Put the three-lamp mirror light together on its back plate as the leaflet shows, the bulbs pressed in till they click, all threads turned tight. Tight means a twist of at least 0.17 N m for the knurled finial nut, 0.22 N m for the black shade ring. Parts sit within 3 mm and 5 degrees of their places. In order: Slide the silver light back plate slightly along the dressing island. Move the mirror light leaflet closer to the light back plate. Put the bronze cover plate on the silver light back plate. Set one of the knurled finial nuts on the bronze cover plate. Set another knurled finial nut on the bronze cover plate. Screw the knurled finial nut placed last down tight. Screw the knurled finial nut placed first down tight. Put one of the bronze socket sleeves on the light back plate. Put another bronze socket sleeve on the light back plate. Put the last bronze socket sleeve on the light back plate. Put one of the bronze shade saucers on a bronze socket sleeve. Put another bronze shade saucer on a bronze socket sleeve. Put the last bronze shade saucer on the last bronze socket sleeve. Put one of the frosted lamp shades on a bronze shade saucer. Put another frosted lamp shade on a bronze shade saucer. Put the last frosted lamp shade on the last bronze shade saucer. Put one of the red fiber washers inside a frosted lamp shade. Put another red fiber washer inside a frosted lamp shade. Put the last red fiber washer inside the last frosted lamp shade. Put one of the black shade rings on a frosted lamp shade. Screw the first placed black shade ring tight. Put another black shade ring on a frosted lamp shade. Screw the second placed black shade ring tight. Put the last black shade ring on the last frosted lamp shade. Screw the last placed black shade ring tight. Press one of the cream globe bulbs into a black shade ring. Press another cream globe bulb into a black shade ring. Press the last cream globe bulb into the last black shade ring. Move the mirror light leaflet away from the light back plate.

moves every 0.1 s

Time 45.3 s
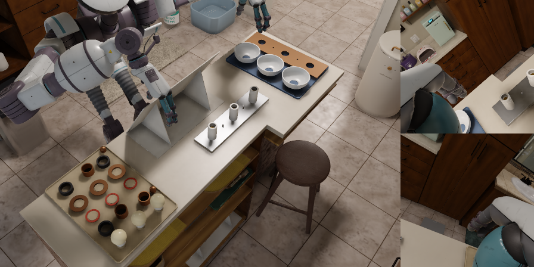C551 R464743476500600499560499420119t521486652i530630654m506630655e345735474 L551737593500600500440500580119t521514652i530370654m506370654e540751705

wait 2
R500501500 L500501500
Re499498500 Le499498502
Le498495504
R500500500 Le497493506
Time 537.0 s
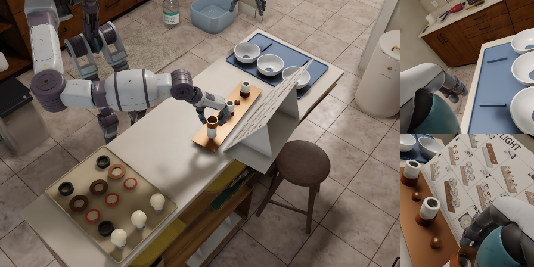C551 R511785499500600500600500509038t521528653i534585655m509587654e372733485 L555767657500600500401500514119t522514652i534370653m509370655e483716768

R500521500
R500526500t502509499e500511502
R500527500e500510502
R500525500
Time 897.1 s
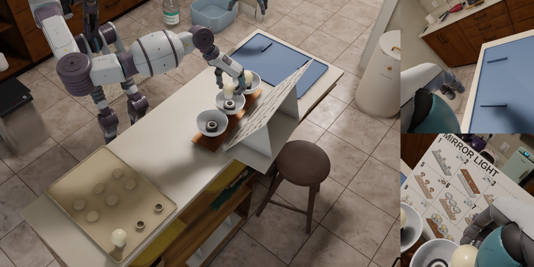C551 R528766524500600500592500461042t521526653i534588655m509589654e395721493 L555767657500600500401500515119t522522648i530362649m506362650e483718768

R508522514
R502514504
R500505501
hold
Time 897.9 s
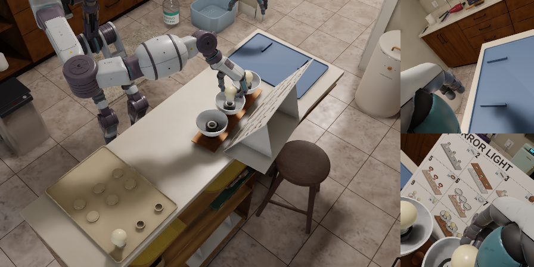C551 R530775528499600500592501461042t521526653i534587655m509589654e398725495 L555767657500600500401500515119t522522648i530362649m506362650e483718768

R501512500
R500511500
R500510500
R500507500
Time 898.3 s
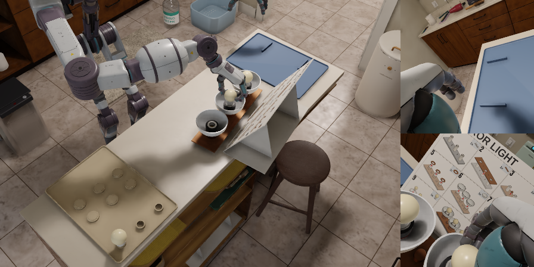C551 R530779528499600500592501461042t521526653i534588655m509589654e398728495 L555767657500600500401500515119t522522648i530362649m506362650e483718768

R500503500
hold
hold
R500503500e500498500
R500507500
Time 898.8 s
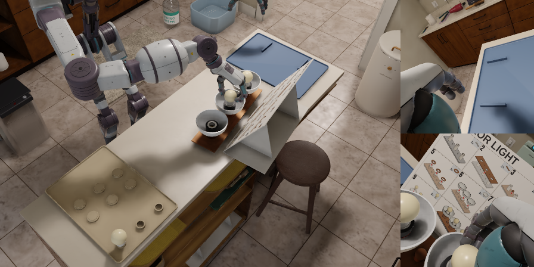C551 R530779528499600500592501461042t521526653i534588655m509589654e398728496 L555767657500600500401500515119t522522648i530362649m506362650e483718768

R500509500
R500512500501500501500
R500513500
hold
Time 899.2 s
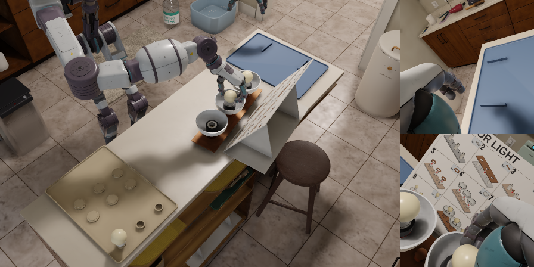C551 R530780528499600500592501461042t521526653i534587654m509589654e398728496 L554767657500600500401500515119t522522648i530362649m506362650e483718768

hold
hold
R500504500
R500498500
R500497500
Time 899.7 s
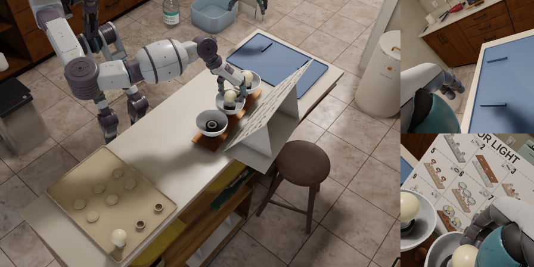C551 R530780528498600500592502461042t521526653i534587654m509589654e398728496 L555767657500600500401500515119t522522648i530362649m506362650e483718768

hold
hold
hold
Rt502523495i499489498m499489497
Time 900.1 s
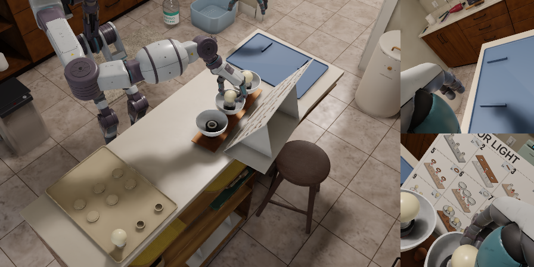C551 R530780528498600500592502461042t521526653i534587655m509589654e398728496 L555767657500600500401500515119t522522648i530362649m506362650e483718768

Rt501508499i500496499m500496499
Rt500499500i500501500m501500500
Rm500501500
Ri499501500
Rt500499500m500501500
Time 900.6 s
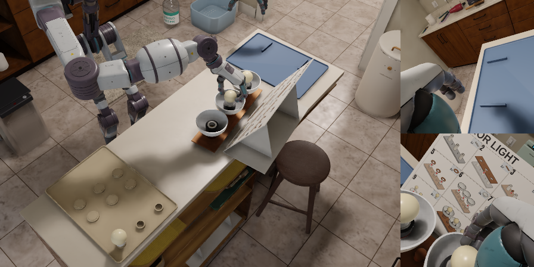C551 R530779528498600501592502461046t521524653i534590655m509591655e398728496 L555767657500600500401500515119t522522648i530362649m506362650e483718768

Rt500497500i500503500m500503500
Rt500494500i500507500m500507500
Rt500492500i500511500m500509500
Rt500495500i500507500m500506500
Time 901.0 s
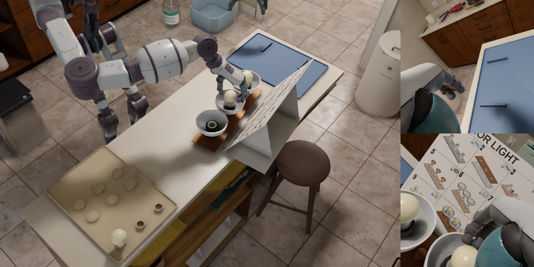C551 R530779528498600501592502461058t521518653i534597655m509598655e398728496 L555767657500600500401500515119t522522648i530362649m506362650e483718768

Rm500502500
hold
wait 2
R500487499
R498476496t500499500i500501500m500501500e498485497
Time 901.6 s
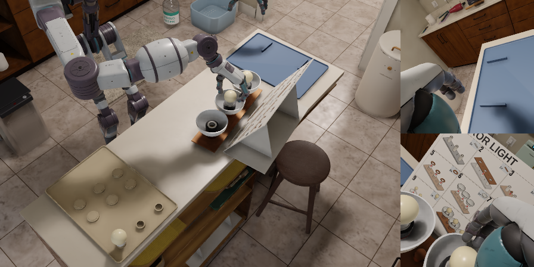C551 R530776528498600501592502461063t521516653i534600655m509600655e398727495 L555767657500600500401500515119t522522648i530362649m506362650e483718768

R488476481t500498500i500503500m500502500e485485490
R476488466500501500500e471492484
R469498454e461500481
R468501452e459501482
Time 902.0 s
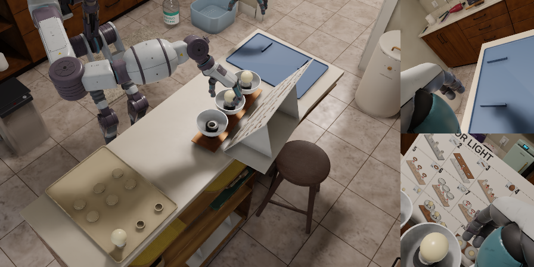C551 R521771514498600500592501460067t521514653i534602655m509602655e388723490 L555767657500600500401500515119t522522648i530362649m506362650e483718768

R468503451500501500500e459502484
R469503453e460502487
R469503454500501500500e461501489
R468504453e462501490
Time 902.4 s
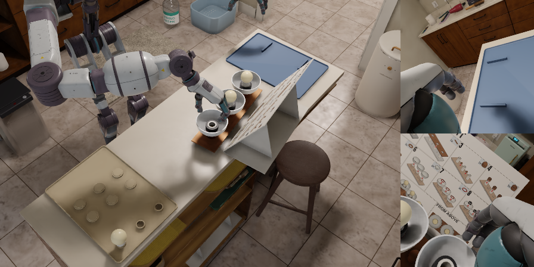C551 R509772497499600500591501460067t521514653i534602655m509602655e372724484 L555767657500600500401500515119t522522648i530362649m506362650e483718768

R468505452500501500500e463501491
R468503452500502500500e465501493
R469502453e466500494
R469503453e468502496
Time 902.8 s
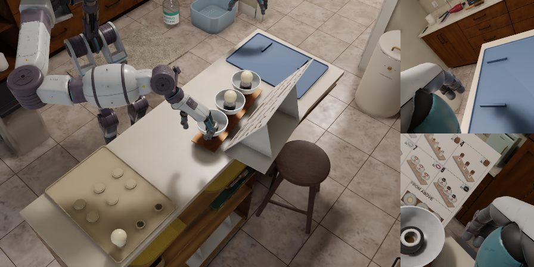C551 R496774477499600500591501458067t521514653i534602655m509602655e357724481 L555767657500600500401500515119t522522648i530362649m506362650e483718768

R469504453500501500500e469501497
R469502452e470499498
R468504452500501500500e472500498
R468504452500501500500e474501499
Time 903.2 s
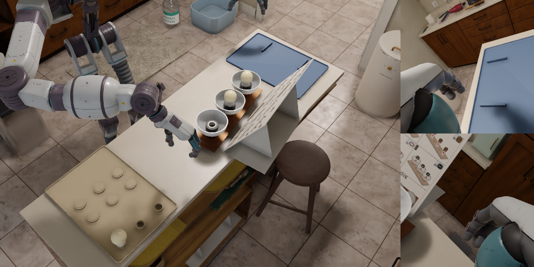C551 R482775458499600500590501457067t521514653i534602655m509602655e345725481 L555767657500600500401500515119t522522648i530362649m506362650e483718768

R468503453e476501500
R469503453500501500500e479500500
R469504452e480500501
R469504452500501500500
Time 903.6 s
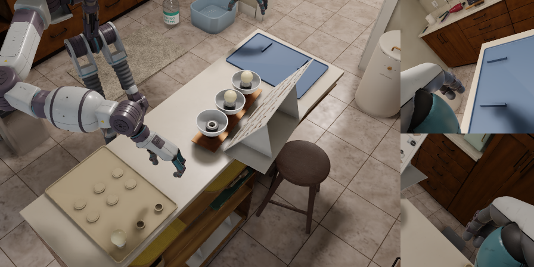C551 R469777438499600501590501456067t521514653i534602655m509602655e336725481 L555767657500600500401500515119t522522648i530362649m506362650e483718768

R469501452
R468504453499502500500
R468504453e489501501
R468503453e493499500
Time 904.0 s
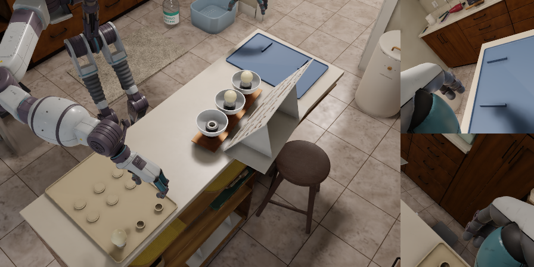C551 R454778416499600500589501455067t521514653i534602655m509602655e331726481 L555767657500600500401500515119t522522648i530362649m506362650e483718768

R469502453500501500500e498499500
R468503452e501501500
R469504452499501500500e504502500
R469504453499501500500e507502500
